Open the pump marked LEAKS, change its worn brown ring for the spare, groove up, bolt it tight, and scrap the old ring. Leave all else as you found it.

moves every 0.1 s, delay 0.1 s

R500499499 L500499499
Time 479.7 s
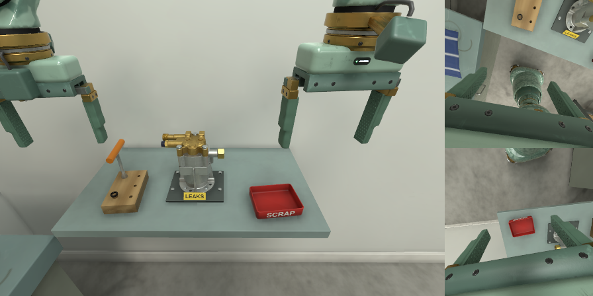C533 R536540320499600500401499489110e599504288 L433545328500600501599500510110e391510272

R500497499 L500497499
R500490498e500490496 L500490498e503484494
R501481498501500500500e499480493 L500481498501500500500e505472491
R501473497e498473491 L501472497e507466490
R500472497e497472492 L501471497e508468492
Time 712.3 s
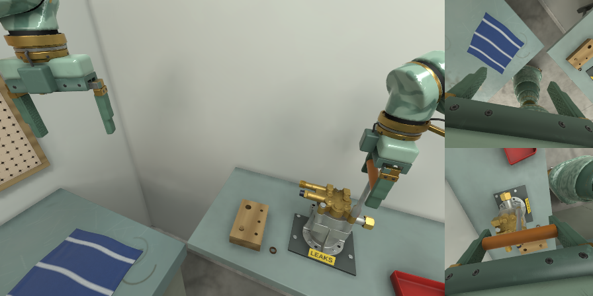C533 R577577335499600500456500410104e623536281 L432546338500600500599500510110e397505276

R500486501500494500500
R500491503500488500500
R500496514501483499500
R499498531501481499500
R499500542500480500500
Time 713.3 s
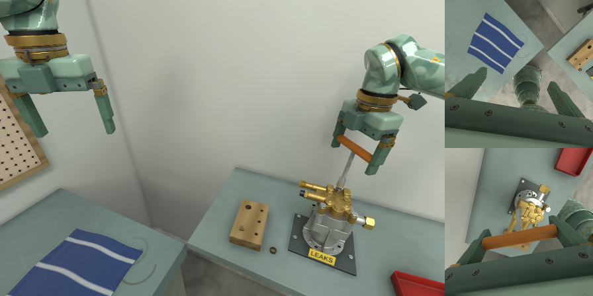C533 R576573356499600500531500405104e612530293 L432546338500600500599500510110e397505276

R500499499500444500500
R500499500500444500500
R500499500500444500500
R500499499500444500500
R500499499500444500500
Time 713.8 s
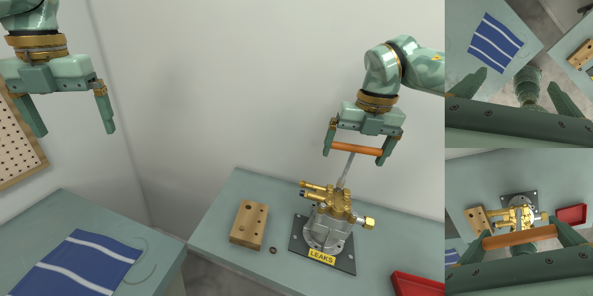C533 R576573356499600500599501486104e612527292 L432546338500600500599500510110e397505276

R500499499500444500500
R500499499500444500500
R500499499500444500500
R500499499500445500500
R500499499500445500500
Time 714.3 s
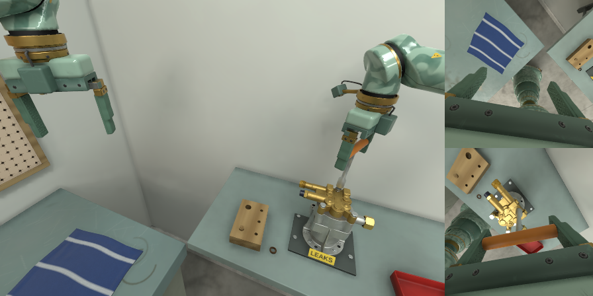C533 R576573355499600500564501576104e611524292 L432546338500600500599500510110e397505276

R500499500500445500500
R500499499500444500500
R500499499500444500500
R500499499500443500500
R500498500500444500500
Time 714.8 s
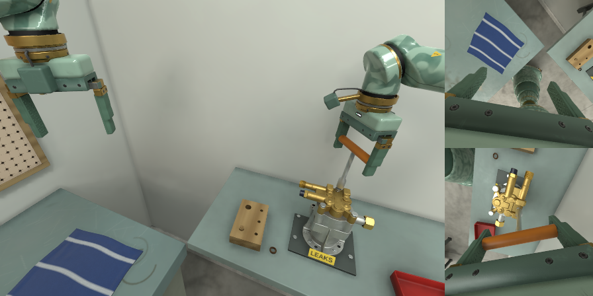C533 R576573355500600500480500598104e611522291 L432546338500600500599500510110e397505276

R500499499500444500500
R500499499500444500500
R500499499500444500500
R500499499500458500500
R500499499500480500500
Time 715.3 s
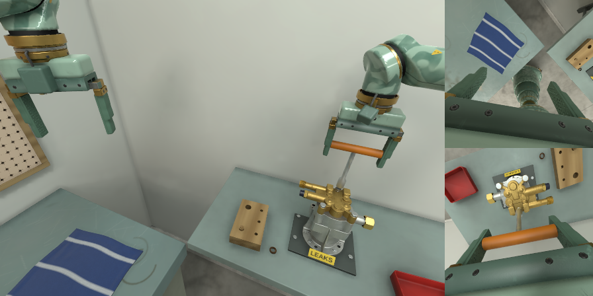C533 R576573355500600500405499531104e611520291 L432546338500600500599500510110e397505276

R500499500500495499500
hold
R500499499500500500500
R499500499
R499501499
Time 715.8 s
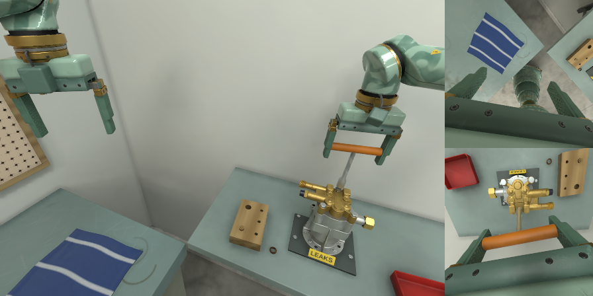C533 R576573355500600500404500527104e610520291 L432546338500600500599500510110e397505276

R499502499500499500500
R499503499
R500503499
R500503499
R500502499
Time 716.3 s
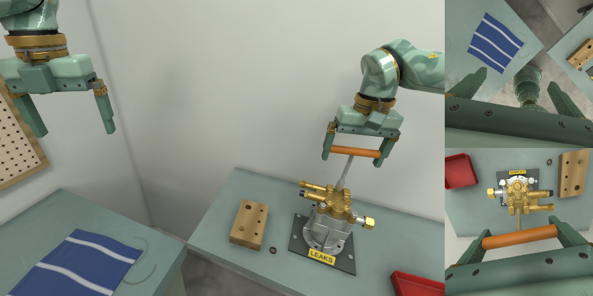C533 R576575355500600500403500526104e611521291 L432546338500600500599500510110e397505276

hold
hold
R500499500500504500500
R500499500500523500500
R500499499500545500500
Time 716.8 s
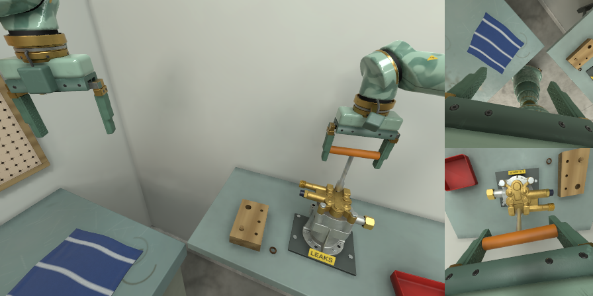C533 R576575355500600500405500532104e611521291 L432546338500600500599500510110e397505276

R500499499500555500500
R500499499500557500500e501501499
R500499500500557500500
R500499500500558500500
R500499500500558500500
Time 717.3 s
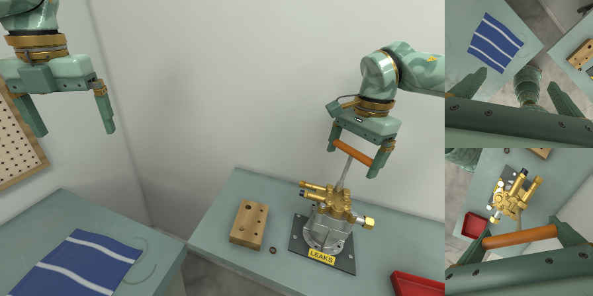C533 R576576356499600499475500597104e611523292 L432546338500600500599500510110e397505276

R500499499501557500500
R500499499501557500500
R499499500501557500500
R499499500500558500500
R500499500500558500500
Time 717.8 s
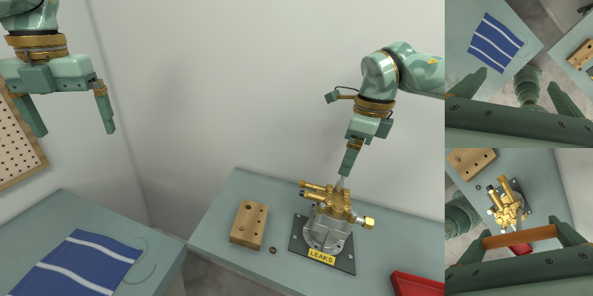C533 R576576355499600500571501571104e612525292 L432546338500600500599500510110e397505276

R500499500501558500500
R500499500501558500500
R500499500501558500500
R500499500501558500500
R500499500501557500500
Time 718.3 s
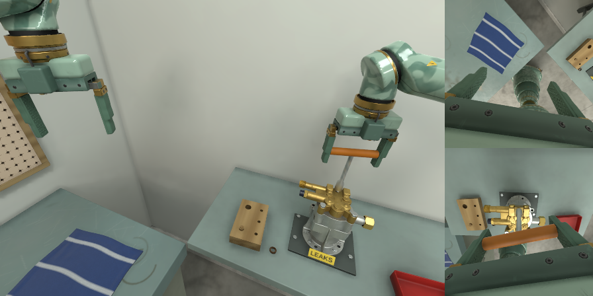C533 R576576355499600500593501465104e612528292 L432546338500600500599500510110e397505276

R500499500501558500500
R500499500501558501500
R500499501501557500500e500502500
R500499501501557500500
R500499501501558500500
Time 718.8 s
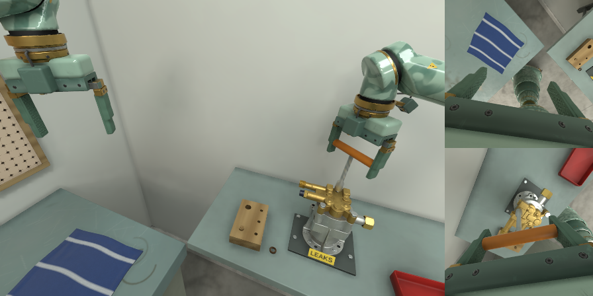C533 R576576355499600500517500401104e612531293 L432546338500600500599500510110e397505277

R500499500501558500500
R500499500501559500500
R500499500501558500500
R500498500501554500500
R500495500501535500500
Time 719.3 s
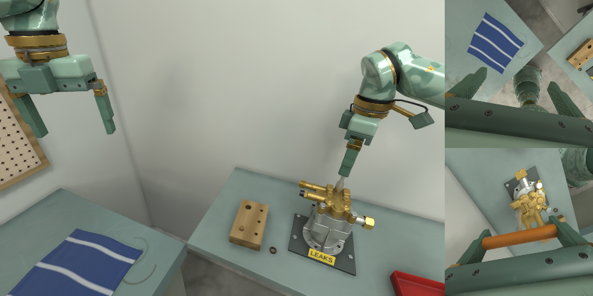C533 R576576355500600500430500429104e612534293 L432546338500600500599500510110e397505276

R500492500501509500500
R500493500501479500500
R500497499500457500500
R500499499499446500500
R500499500500444500500
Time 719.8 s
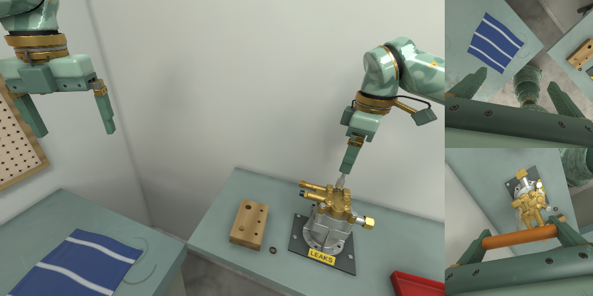C533 R576574355499600501446501416104e612533293 L432546338500600500599500510110e397505276

R500500500500444500500
R500499499500444499500
R500499499500443499500
R500499499500443500500
R500499499500444500500
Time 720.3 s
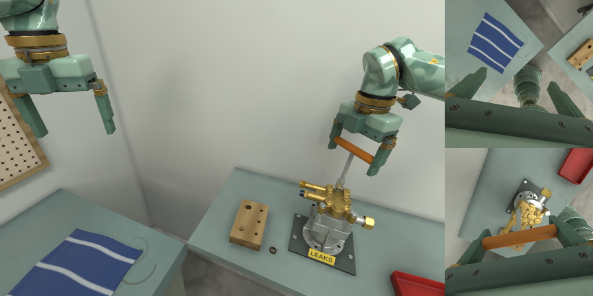C533 R576574356499600500552501415104e612529293 L432546338500600500599500510110e397505276

R500499499500444500500
R500499499500444500500
R500499500500444500500
R500499500500443500500
R499499499500444500500
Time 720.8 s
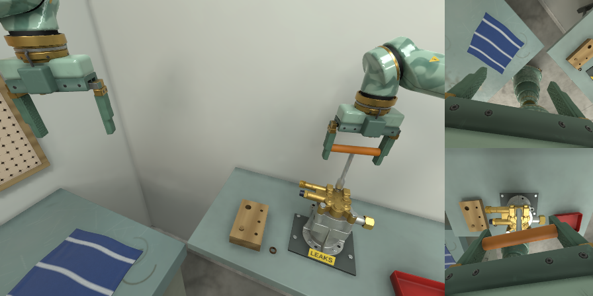C533 R576574356499600500599501490104e612527292 L432546338500600500599500510110e397505276

R500498499500443500500
R500499499500444500500
R500499499500444500500
R500499499500443500500
R500499499500444500500
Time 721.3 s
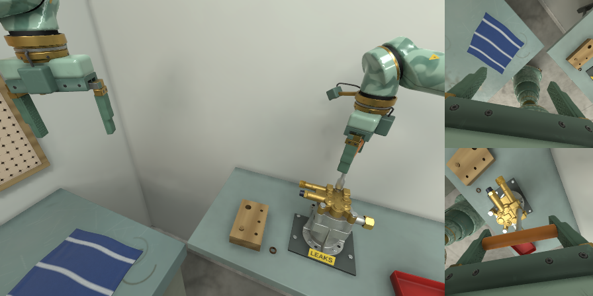C533 R576574356499600500560500580104e611524292 L432546338500600500599500510110e397505276

R500499499500444500500
R500499499500443500500
R500499499500443500500
R499499499500444500500
R500499499500444500500
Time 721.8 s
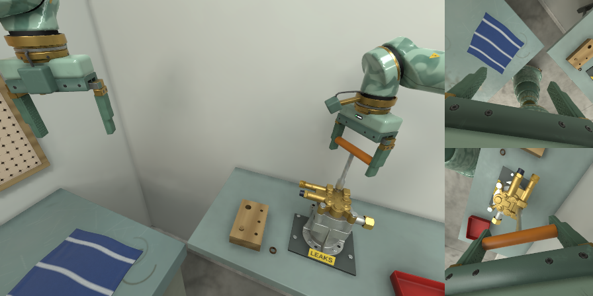C533 R576574355500600500454500589104e611522291 L432546338500600500599500510110e397505276

R500499499500443500500
R500499499500447500500
R500500500500466500500
R500502500
R501504499500498500500
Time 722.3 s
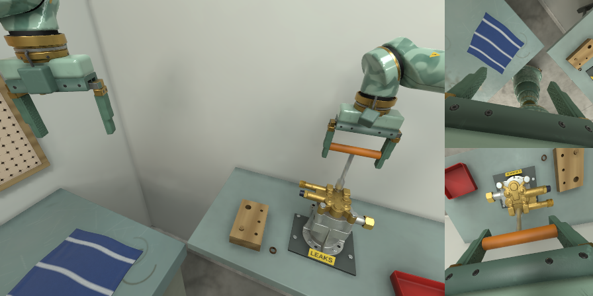C533 R576574356499600500407499537104e611521291 L432546338500600500599500510110e397505276

R501504499
R500502499
R500500499500500500500
hold
hold
R500499500500523500500
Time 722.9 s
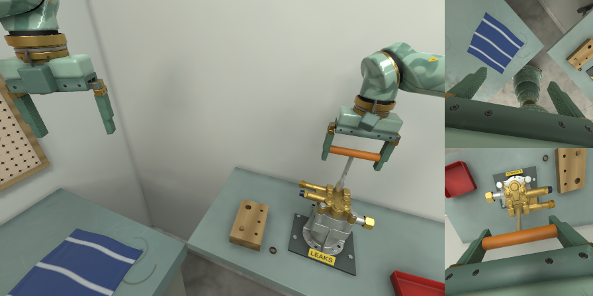C533 R576576355499600500407499537104e611522291 L432546338500600500599500510110e397505276

R500499500500546500500
R500499499500556500500
R500499499500557500500e500500500
R500499499500558500500
R500499500500557500500
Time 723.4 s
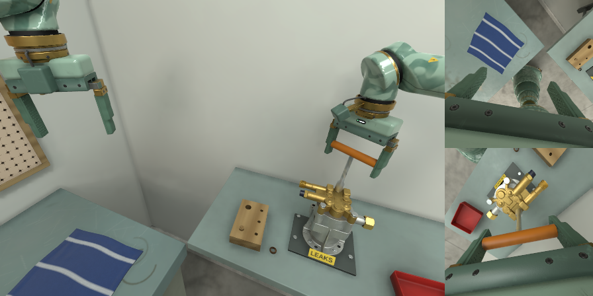C533 R576576355499600500465500594104e611522291 L432546338500600500599500510110e397505276

R500499500500557500500
R500499500500558500500
R500499500500558500500
R500499500500558500500
R500499500501557500500
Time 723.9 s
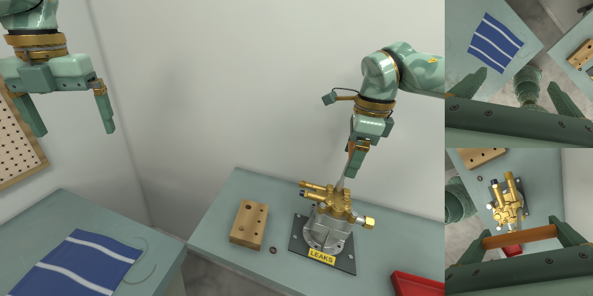C533 R576576355499600499563501577104e611525292 L432545338500600500599500510110e397505276

R500499500501558500500
R500499500501558500500
R500499500500558500500
R500499500500557500500
R500499500501557500500
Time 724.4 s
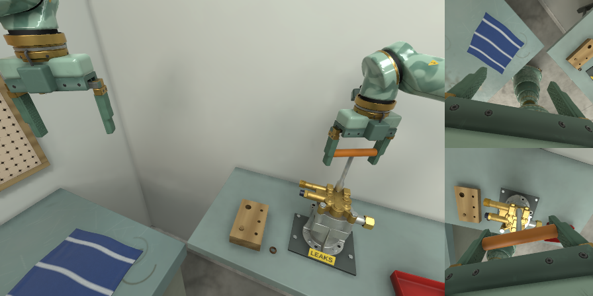C533 R576576355499600500600501494104e612527292 L432545338500600500599500510110e397505276

R500499500501558500500
R500499500501558500500
R500499500500557500500
R500499500500557500500
R500499500501558500500
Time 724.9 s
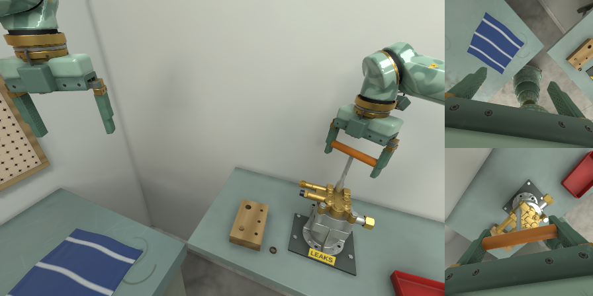C533 R576576355499600500545501411104e613530292 L432546338500600500599500510110e397505276

R500499500501558500500
R500499500501558500500e500503501
R500499500500558500500
R500499500501558500500
R500499500501554500500
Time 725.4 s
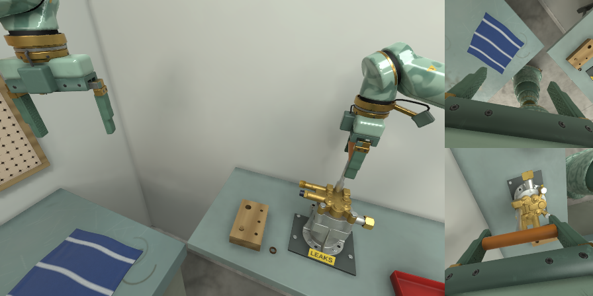C533 R576576355499600500445500416104e613533293 L432546338500600500599500510110e397505276

R500495500501534500500
R500492500500509500500
R500493500501479500500
R500497499500457500500
R500499499500446500500
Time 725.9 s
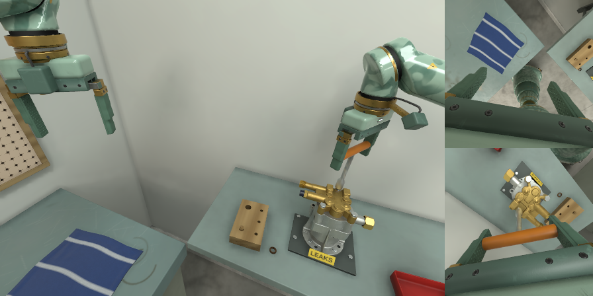C533 R576574355499600501423500436104e613533293 L432546338500600500599500510110e397505276

R500499500500444500500
R500499500500444499500
R500499499500443499500
R500499499500444500500
R500499499500443500500
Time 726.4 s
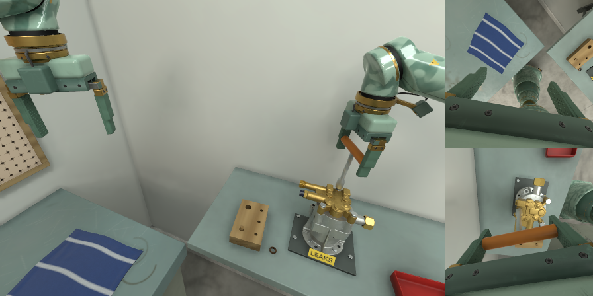C533 R576574356499600501513501401104e612530293 L432546338500600500599500510110e397505276

R500499500500443500500
R499499499500443500500
R499499499500444500500
R500499499501443500500
R500499499501444500500
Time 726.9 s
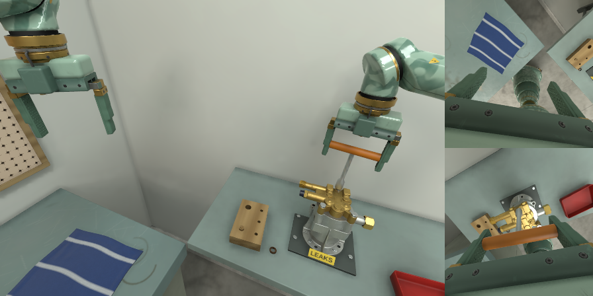C533 R576574356499600500587501451104e612528292 L432546338500600500599500510110e397505276

R500499499500444500500
R500499499500444500500
R500499500500443500500
R500499499500443500500
R500498499500444500500
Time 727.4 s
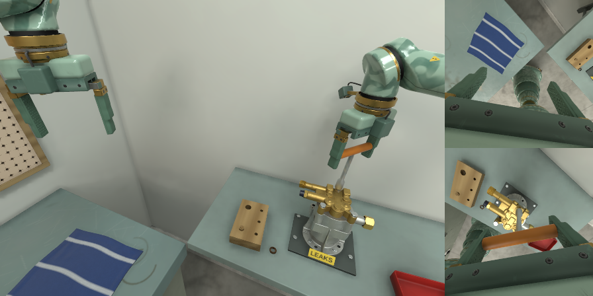C533 R576574355499600500587501549104e612525292 L432546338500600500599500510110e397505276

R500499499500444500500
R500499499500443500500
R500499499500444500500
R500499499500444500500
R500499499500444500500
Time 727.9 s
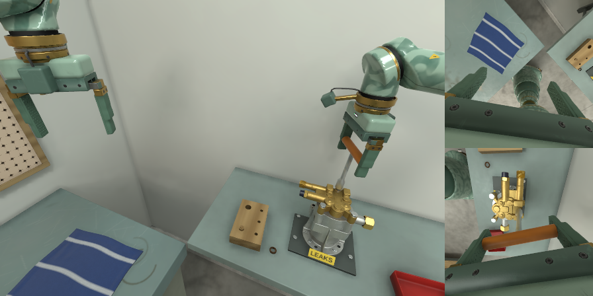C533 R576574355499600500494500600104e611523291 L432546338500600500599500510110e397505276

R500499500500443500500
R500499500500443500500
R500499499500448500500
R501500499500466500500
R501502499500486500500
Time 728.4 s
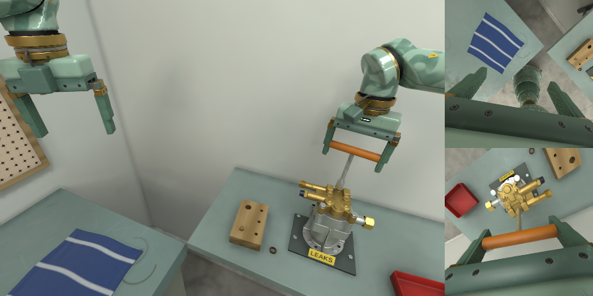C533 R576574355500600500418500557104e610521291 L432546338500600500599500510110e397505276

R500504499
R500504499
hold
R500500499500500500500
hold
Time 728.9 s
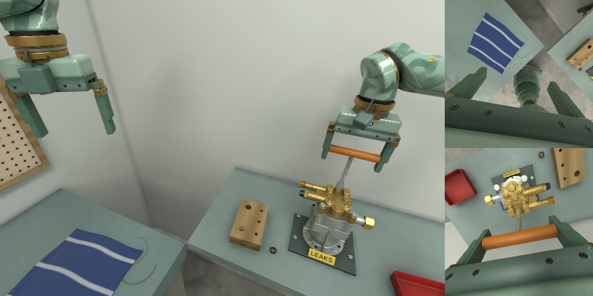C533 R576576355499600500411500547104e611522291 L432546338500600500599500510110e397505276

hold
R500499500500523500500
R500499500500546500500
R500499499500557500500e500500500
R500499499500557500500
R500499499500558500500
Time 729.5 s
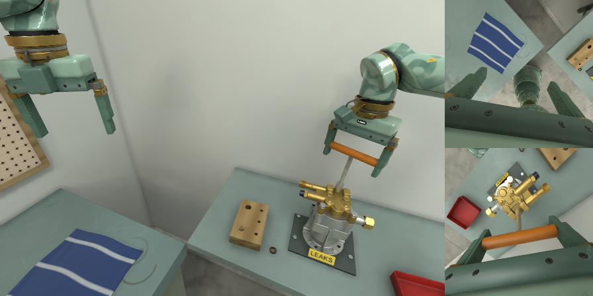C533 R576576355499600500456500590104e611522291 L432546338500600500599500510110e397505276

R500499500500558500500
R500499500500557500500
R500499500500557500500
R500499500500558500500
R500499500500558500500
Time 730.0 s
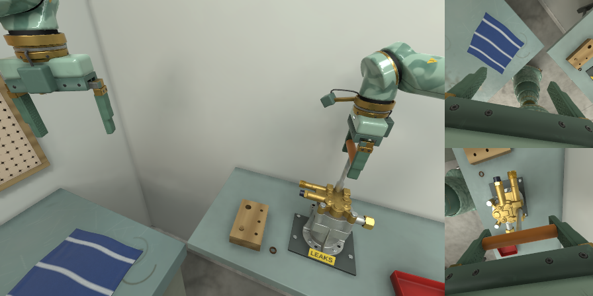C533 R576576355499600499555501584104e611525292 L432546338500600500599500510110e397505276

R500499500501558500500
R500499500501557500500
R500499500501558500500
R500499500500558500500
R500499500500558500500
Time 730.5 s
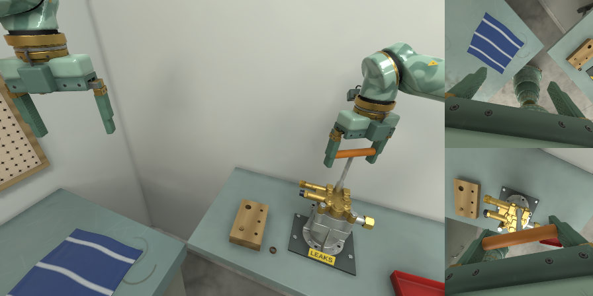C533 R576576355498600500600502494104e612527292 L432546338500600500599500510110e397505276

R500499500500557500500
R500499500501558500500
R500499500501558500500
R500499500500558500500
R500499500500557500500
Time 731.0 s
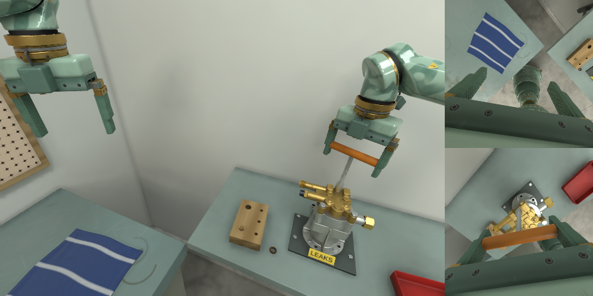C533 R576576355499600500554501416104e613530292 L432546338500600500599500510110e397505276

R500499500500557500500e500503502
R500499500501557500500
R500499500501558500500
R500499500501558500500
R500499501500558500500
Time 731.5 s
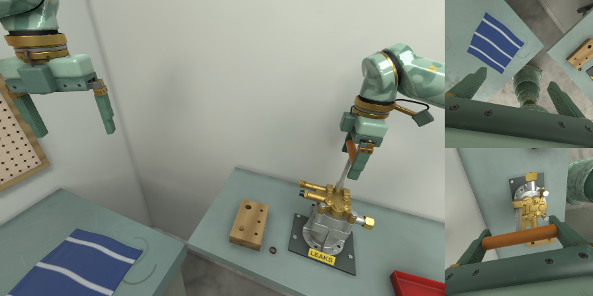C533 R576576355499600500445500417104e613533293 L432546338500600500599500510110e397505276

R500499500500554500500
R500495500501535500500
R500492500501510500500
R500493500501479500500
R500497499500456500500
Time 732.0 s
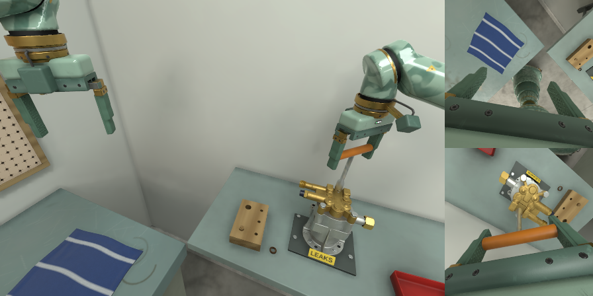C533 R576574356499600501409500459104e612534293 L432546338500600500599500510110e397505276

R500499499500446500500
R500500499500444500500
R500499499500444500500
R500499500500445500500
R500499500501443500500
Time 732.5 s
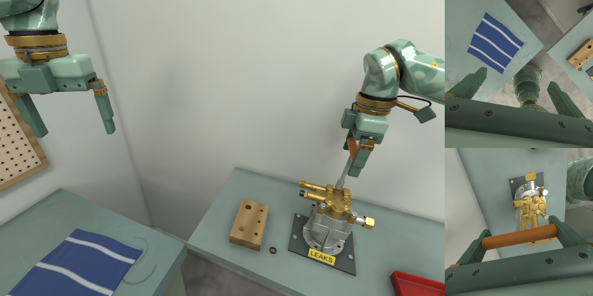C533 R576574355499600500472500404104e612531293 L432546338500600500599500510110e397505276

R500499499501444500500
R500498499501443499500
R499499499500444499500
R499499499500443500500
R500499500500444500500
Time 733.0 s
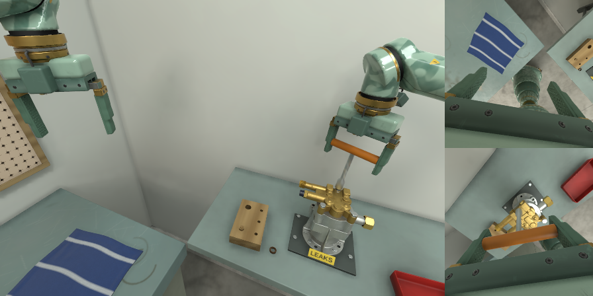C533 R576574355499600500574501433104e612528292 L432546338500600500599500510110e397505276

R501499500500443500500
R500499499500443500500
R500499499501444500500
R500499499501443500500
R500499499500444500500e498492499
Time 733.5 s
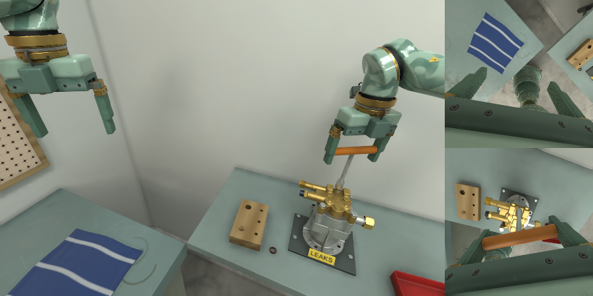C533 R576574356499600500596501529104e612526292 L432546338500600500599500510110e397505276

R500498499500444500500
R500499499500444500500
R500499499500443500500
R500499499500444500500
R500499499500444500500
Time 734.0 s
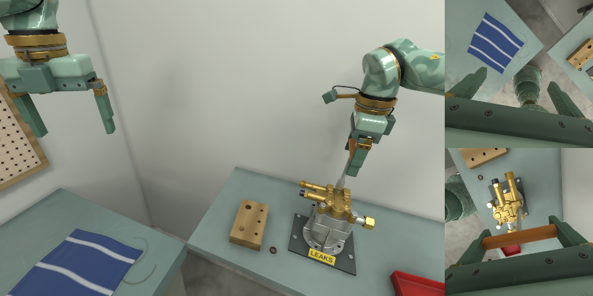C533 R576574355499600500525500597104e611522291 L432546338500600500599500510110e397505276

R500499499500443500500
R500499499500443500500
R500499499500444500500
R500499500500447500500
R500500500500466500500
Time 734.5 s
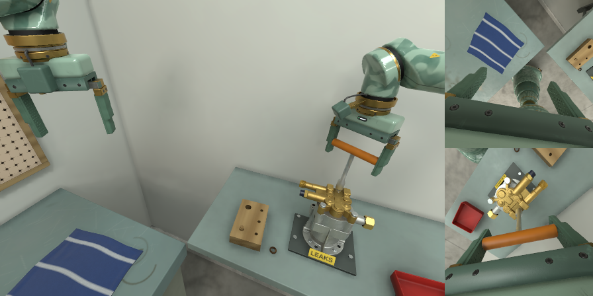C533 R576574355499600500431500572104e610521291 L432546338500600500599500510110e397505276

R500503499500487500500
R500504499
R500504499
R500502499500500500500
hold
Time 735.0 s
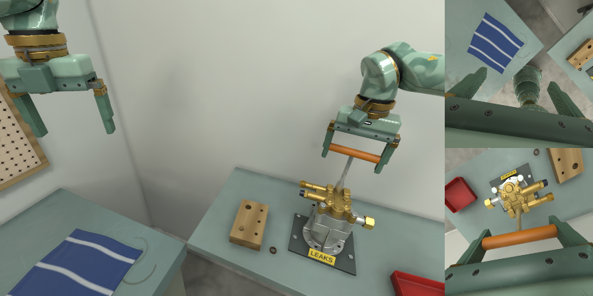C533 R576576355499600500417500556104e611521291 L432546338500600500599500510110e397505276

hold
R500499499500523500500
R500499500500546500500
R500499500500557500500
R500499500500556500500
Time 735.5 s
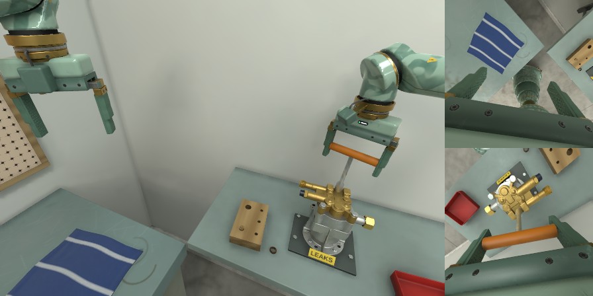C533 R576576355499600500439500580104e611522291 L432546338500600500599500510110e397505276

R500499500500557500500
R500499500501558500500
R500499500501558500500
R500499500501558500500e501501500
R500499500500558500500
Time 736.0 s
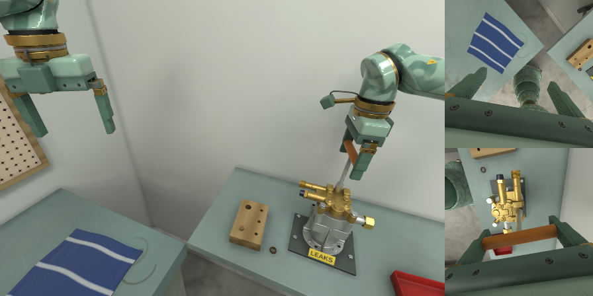C533 R576576355499600500547501588104e612525292 L432546338500600500599500510110e397505276

R500499500500558500500
R500499500500558500500
R500499500501557500500
R500499500501557500500
R500499501501558500500
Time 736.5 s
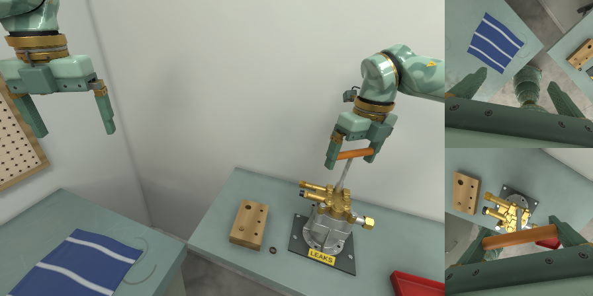C533 R576577355499600500599501514104e612526292 L432546338500600500599500510110e397505276

R500499501500559500500
R500499501500558500500
R500499500501557500500
R501499500501558500500
R501499500501558500500
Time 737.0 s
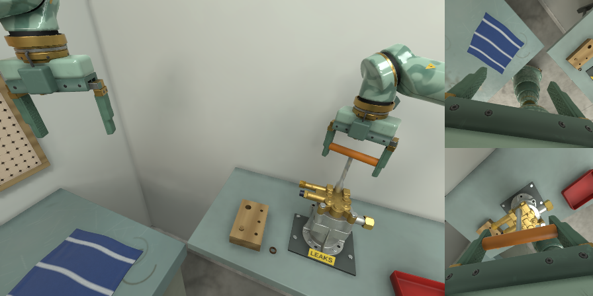C533 R576577355499600500554501416104e613530292 L432546338500600500599500510110e397505276

R500499500501558500500
R500499500501558500500
R500499501500557500500
R500499501500558500500
R500499500501558500500e501503500
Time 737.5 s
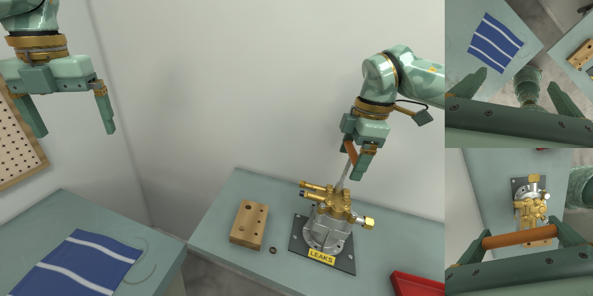C533 R576577355499600500463500407104e613533293 L432546338500600500599500510110e397505277

R500499500501558500500
R501498500501554500500
R500495500500534500500
R500492500501510500500
R500493500501480500500
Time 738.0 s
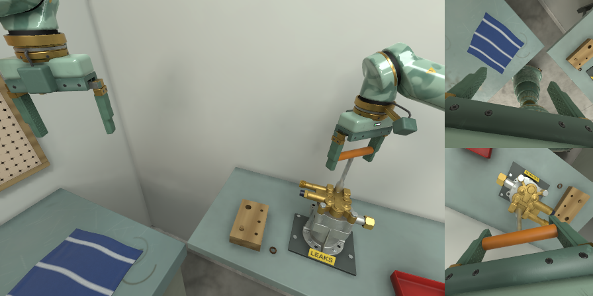C533 R576576355499600500404499474104e613534293 L432546338500600500599500510110e397505276

R500497499500457499500
R500499500500446499500
R500499500500443500500
R500499499500444500500
R500499499500444500500
